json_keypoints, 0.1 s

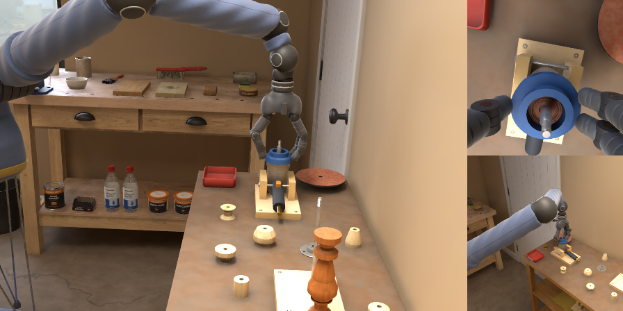R 488 -891 1005, 1 0 -100, 68 -73 1, 67, tips 0 -46 176, 15 44 178, -15 44 178. Base. Camera -795 -1696 1504, 76 57 -32, 61 -79 4
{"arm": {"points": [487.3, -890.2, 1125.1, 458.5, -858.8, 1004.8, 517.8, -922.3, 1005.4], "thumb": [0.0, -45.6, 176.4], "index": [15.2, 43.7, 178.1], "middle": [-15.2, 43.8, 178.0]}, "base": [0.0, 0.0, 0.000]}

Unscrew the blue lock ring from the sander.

{"arm": {"points": [488.3, -890.2, 1125.3, 455.3, -877.5, 1005.1, 521.8, -904.4, 1005.4], "thumb": [0.0, -26.1, 173.4], "index": [15.2, 28.8, 176.1], "middle": [-15.2, 28.9, 175.9]}, "base": [0.0, -0.1, 0.000]}
